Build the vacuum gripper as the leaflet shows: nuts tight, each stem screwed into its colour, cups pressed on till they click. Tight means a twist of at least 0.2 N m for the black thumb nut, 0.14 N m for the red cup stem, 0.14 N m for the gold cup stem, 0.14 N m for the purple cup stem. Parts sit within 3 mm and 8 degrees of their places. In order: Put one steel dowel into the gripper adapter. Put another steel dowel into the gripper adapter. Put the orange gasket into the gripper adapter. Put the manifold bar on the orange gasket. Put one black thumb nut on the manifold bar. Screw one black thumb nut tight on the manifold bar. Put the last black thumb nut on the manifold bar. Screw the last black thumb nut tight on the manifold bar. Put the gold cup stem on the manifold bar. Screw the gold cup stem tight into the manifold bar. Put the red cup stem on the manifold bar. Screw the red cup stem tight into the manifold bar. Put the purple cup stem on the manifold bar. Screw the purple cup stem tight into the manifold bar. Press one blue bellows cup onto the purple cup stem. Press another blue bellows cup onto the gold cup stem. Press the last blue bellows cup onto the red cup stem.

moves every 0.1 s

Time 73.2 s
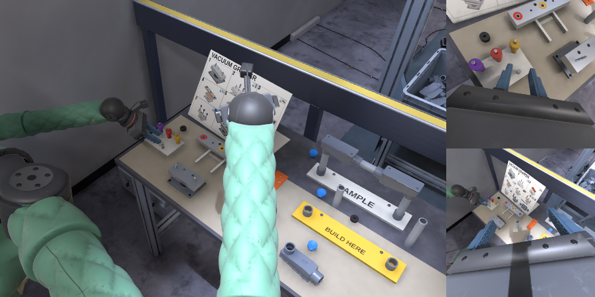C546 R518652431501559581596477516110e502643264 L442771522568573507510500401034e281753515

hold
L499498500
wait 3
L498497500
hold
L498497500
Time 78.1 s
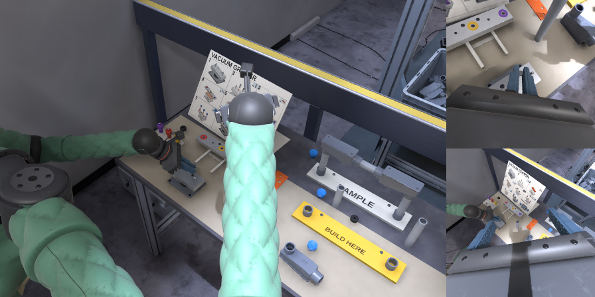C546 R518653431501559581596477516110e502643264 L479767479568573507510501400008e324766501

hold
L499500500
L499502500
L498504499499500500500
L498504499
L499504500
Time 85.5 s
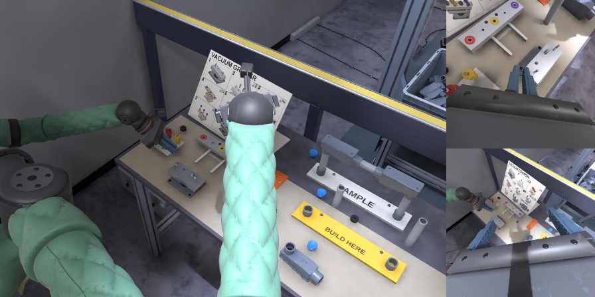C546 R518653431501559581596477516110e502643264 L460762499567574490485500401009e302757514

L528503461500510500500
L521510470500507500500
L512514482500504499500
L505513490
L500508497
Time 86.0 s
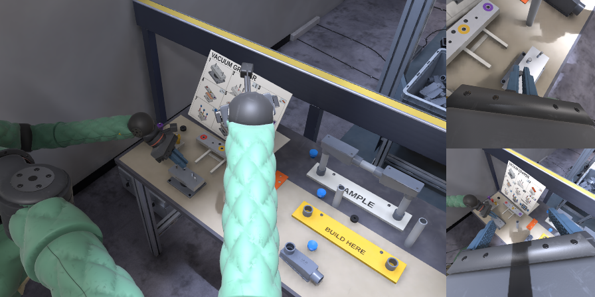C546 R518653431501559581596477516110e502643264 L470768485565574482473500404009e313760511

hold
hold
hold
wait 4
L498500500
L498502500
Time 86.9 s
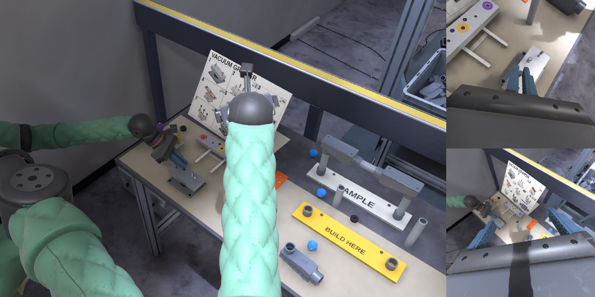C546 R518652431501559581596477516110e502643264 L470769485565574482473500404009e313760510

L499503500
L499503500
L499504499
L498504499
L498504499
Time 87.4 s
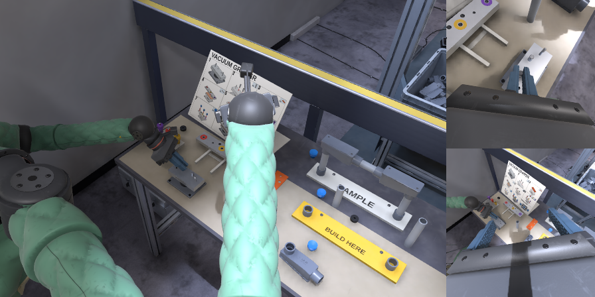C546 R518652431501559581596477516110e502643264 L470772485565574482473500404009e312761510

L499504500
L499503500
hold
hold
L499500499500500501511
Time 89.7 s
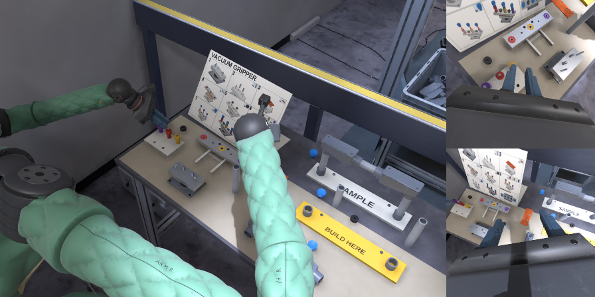C546 R534700455522570568597487482076e526650292 L449754528569572499499500400020e290750521

R514554521497512504500 L471488555500491499500
R514555520497513504500 L471489555500491499500
R513556520497513504500 L471490556500490499500
R512556519497513504500 L471491555501490499500
R512556518497513504500 L471491555501491499500
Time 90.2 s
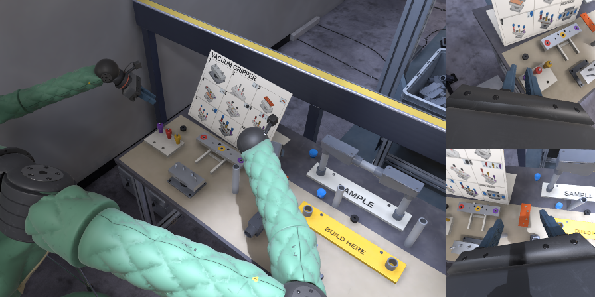C546 R542730466531576558592493461076e536664311 L434749558569571511517499401020e277743524

R511557517497513504500e513532540 L470492556501491499500
R510557516497512504500 L470494556500490500500
R509550514498511504500 L471495555500490500500
R507546511499510504500 L472497554501491499500
R506538508499509503500 L474500548501493499500
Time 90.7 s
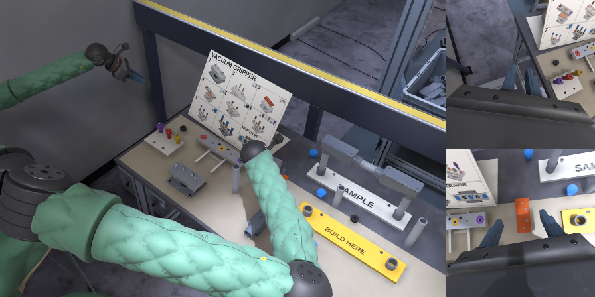C546 R547757474535581548583497444076e540679327 L420747585567571522532500405020e269737526

R504532506499507502500 L478503539500494499500
R503526506499505502500 L485504527
R502526505499504502500e501517519 L489505517
R502521504e501513516 L495504507
R501515503e501509513 L498501501
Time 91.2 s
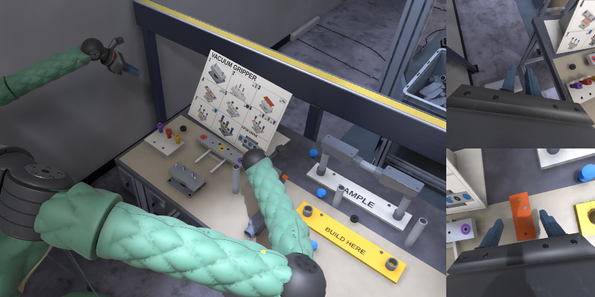C546 R550775478536583543576500436076e540687335 L412749601566570527538499407020e266735526

R500508501e500508508 L499499499
Re500506506
hold
hold
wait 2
R498497499
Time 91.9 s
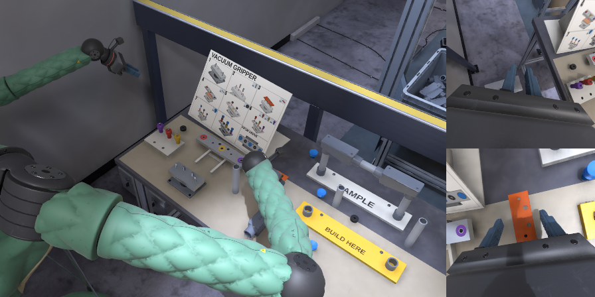C546 R550777478536583543577500436076e540688336 L412750601566570527538499407020e266735526

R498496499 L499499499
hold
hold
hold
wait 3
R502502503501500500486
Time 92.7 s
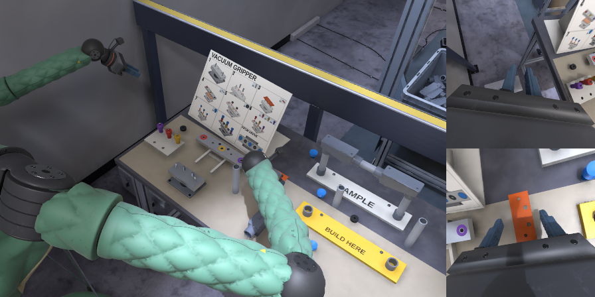C546 R550777478536583543577500436076e540688336 L412750601566570527538499407020e266735526

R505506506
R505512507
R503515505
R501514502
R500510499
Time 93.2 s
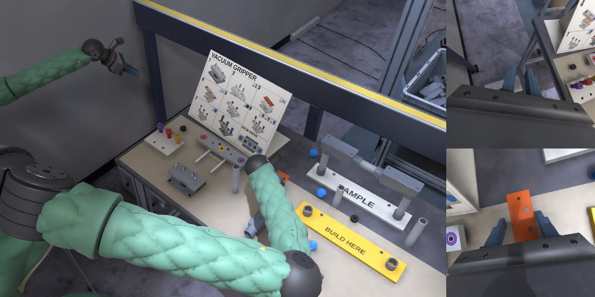C546 R553784481536583543577500436062e540692339 L412750601566570527538499407020e266735526

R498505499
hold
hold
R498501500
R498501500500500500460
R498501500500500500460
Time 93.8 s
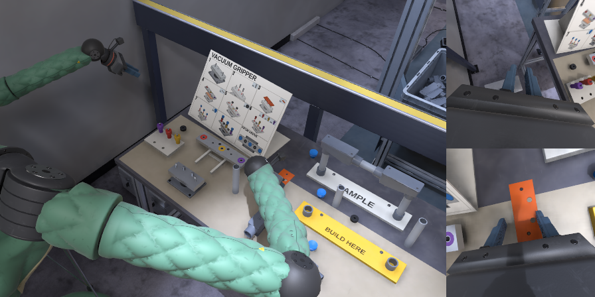C546 R553785481537582543577499436062e540693339 L412750601566570527538499407020e266735526

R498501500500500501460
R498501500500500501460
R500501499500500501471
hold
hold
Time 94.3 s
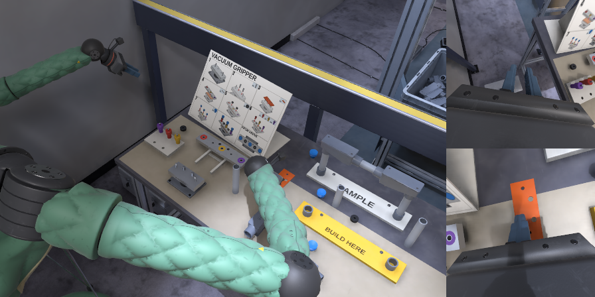C546 R552785481536583544577501436000e540693339 L412750601566570527538499407020e266735526

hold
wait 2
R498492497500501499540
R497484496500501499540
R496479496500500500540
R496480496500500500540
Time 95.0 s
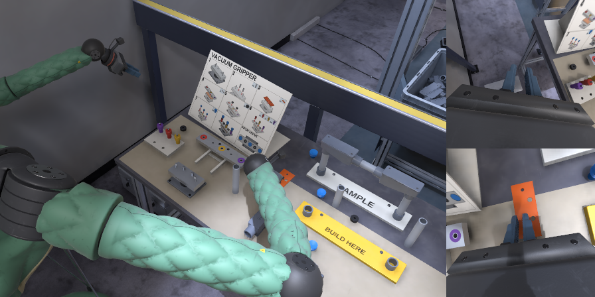C546 R552781480536582544576500435010e540691337 L412750601566570527538499407020e266735526

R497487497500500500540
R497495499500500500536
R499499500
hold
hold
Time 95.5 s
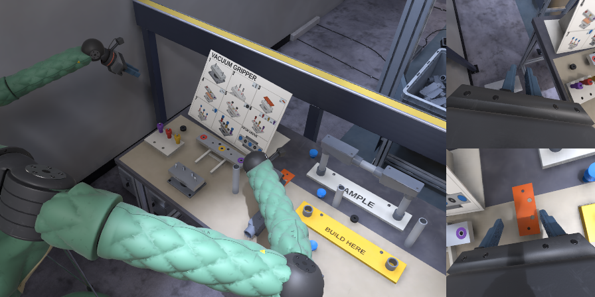C546 R551778479536582544576501435076e540689336 L412750601566570527538499407020e266735526

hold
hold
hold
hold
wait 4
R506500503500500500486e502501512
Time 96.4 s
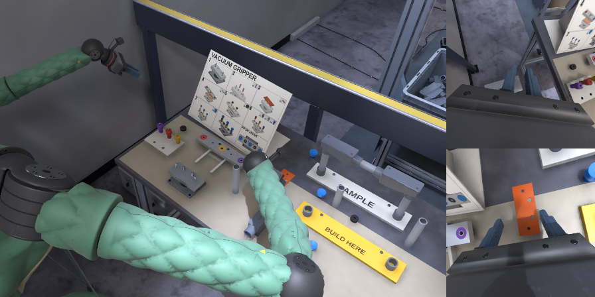C546 R551778479536582544576501435076e540689336 L412750601566570527538499407020e266735526

R513503507499501500500e502505515
R515507509499502500500e501510517
R514513507500502500500
R510513504500502499500
R503511501
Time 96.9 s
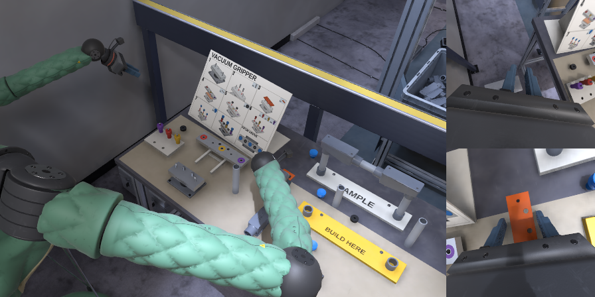C546 R558784483538583542574500433062e540692341 L412750601566570527538499407020e266736526

R499506500
R499502500
R499499500
hold
R499498500500500500460
R499498500500500500460
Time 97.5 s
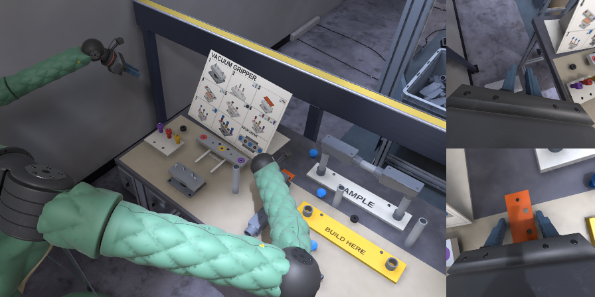C546 R559786483538583542574500433062e540693342 L412750601566570527538499407020e266736526

R499498499500500500460
R499498499500500500460
R499498499500500500490
R499498500500500500490
R499498500500500499490
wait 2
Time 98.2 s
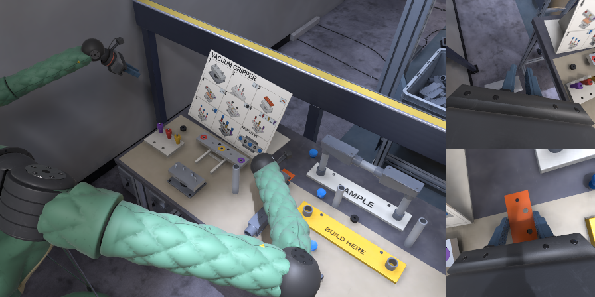C546 R559786483538583542575499433051e540693342 L412750601566570527538499407020e266736526

hold
hold
R498488500500496500500
R496476500500491500500
R493462501500485500500
R487451502500478500500
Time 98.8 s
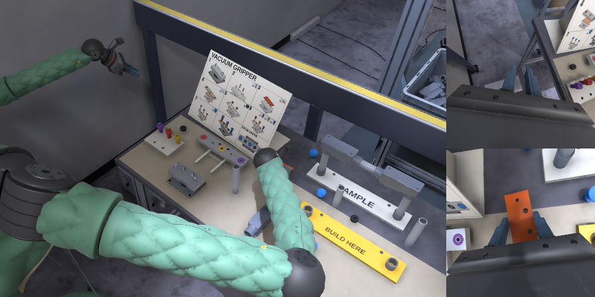C546 R557775484531583547584499446051e541689338 L412750601566570527538499407020e266736526

R480444503500474500500
R473443503501472501500e502476490
R465448504500471501500e502480494
R457451505500471500500e502485498
R448459504500471500500
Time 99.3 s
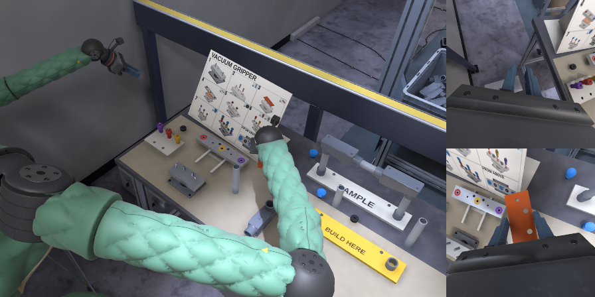C546 R539748485504583556600499495051e541676331 L412750601566570527538499407020e266736526

R443468504500471501500
R438479504500470501500
R435489504500471501500
R434500504500471500500
R437510503500471500500
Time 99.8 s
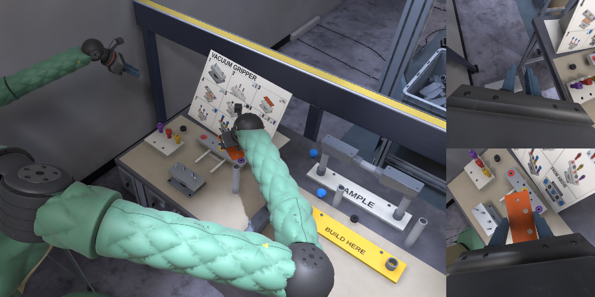C546 R507742487475583550589499546051e542677335 L412750601566570527538499407020e266736526

R441521503500472501500e503518532
R450528501500474501500
R463533500500479500500
R476534499500485500500
R487526499500492500500
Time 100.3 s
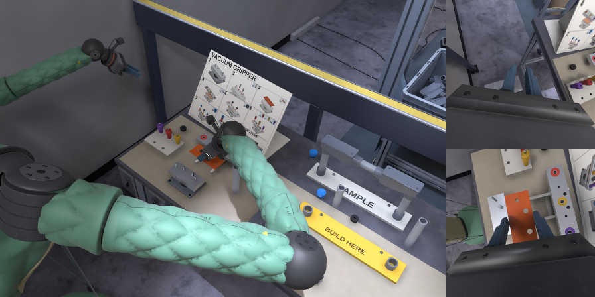C546 R488756488458582538566499575051e542686347 L412750601566570527538499407020e266735526

R493519499
R498508500
hold
hold
hold
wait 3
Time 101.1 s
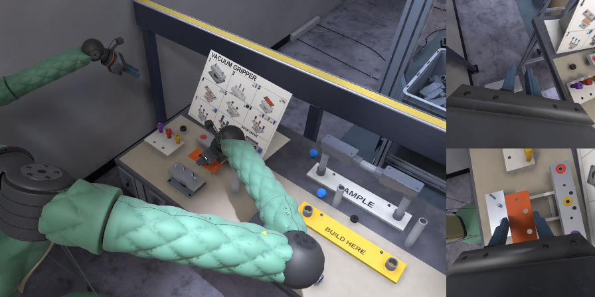C546 R487762488457582537564499577051e542688348 L412750601566570527538499407020e266735526

R491499496
R483499493
R475499491
R470500489
R469501488
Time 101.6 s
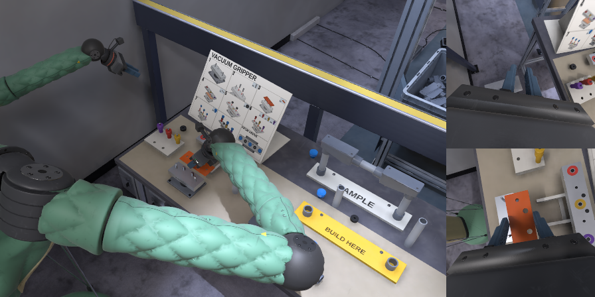C546 R478762484457583537564499577051e542689347 L412750601566570527538499407020e266735526

R473502490
R480504493e500504508
R487505495
R494503497
hold
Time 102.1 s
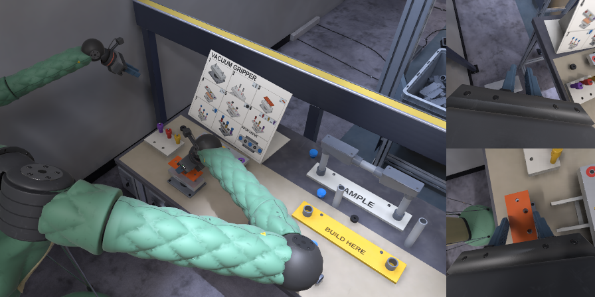C546 R469765481457582537564499577051e542690348 L412750601566570527538499407020e266735526

hold
hold
R499499500
R499500500
R499501500
R499502499
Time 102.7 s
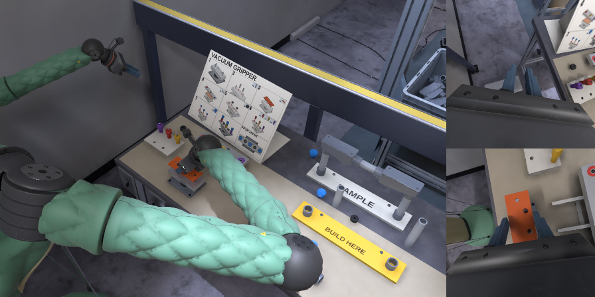C546 R469765481457582537564499577051e542690348 L412750601566570527538499407020e266735526

R499503499
R499504499
R499505500
R499505500
R499504500
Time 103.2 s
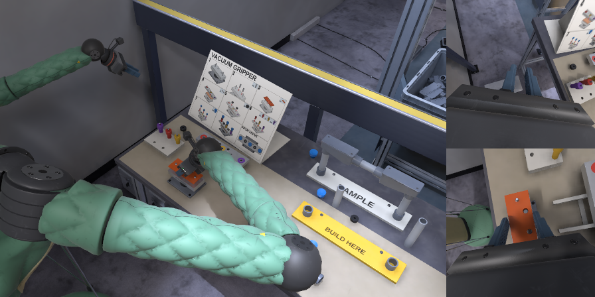C546 R469769481457582537564499577051e541692348 L412750601566570527538499407020e266735526

R499504499
R499504499
R499504499
R499504500
R498504500
